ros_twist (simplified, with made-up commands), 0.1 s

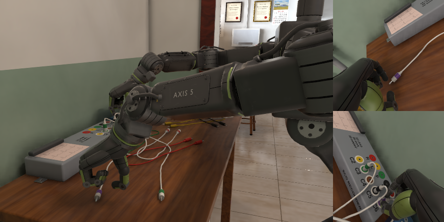R 608 12 81, 12 -3 -99, 85 52 9, 1, tips 16 34 123, 18 55 121, 6 44 71, -10 41 62, -21 39 56. L 426 417 32, 0 -8 -100, -99 -11 1, 13, tips 18 -27 106, 17 -67 107, 6 -43 74, -10 -40 66, -21 -39 59. Base. Camera 133 888 333, 31 -92 -23, -95 -32 1

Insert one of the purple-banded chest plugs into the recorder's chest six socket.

right_twist: {linear: {x: -0.027, y: 0.014, z: 0.084}, angular: {x: 0.00, y: 0.00, z: 0.00}}
right_gripper: {position: 0.045}
right_thumb: {thumb_x: -0.007, thumb_y: -0.170, thumb_z: 0.020}
right_index: {index_x: -0.016, index_y: 0.192, index_z: 0.063}
right_middle: {middle_x: 0.000, middle_y: 0.000, middle_z: 0.015}
right_ring: {ring_x: 0.000, ring_y: -0.001, ring_z: 0.018}
right_little: {little_x: -0.004, little_y: 0.001, little_z: 0.020}
left_twist: {linear: {x: -0.004, y: -0.002, z: -0.004}, angular: {x: 0.00, y: 0.00, z: 0.00}}
left_gripper: {position: 0.013}
left_thumb: {thumb_x: 0.000, thumb_y: 0.000, thumb_z: 0.000}
left_index: {index_x: 0.000, index_y: 0.000, index_z: 0.000}
left_middle: {middle_x: 0.000, middle_y: 0.000, middle_z: 0.000}
left_ring: {ring_x: 0.000, ring_y: 0.000, ring_z: 0.000}
left_little: {little_x: 0.000, little_y: 0.000, little_z: 0.000}
cmd_vel: {linear: {x: 0.000, y: 0.000}, angular: {z: 0.00}}
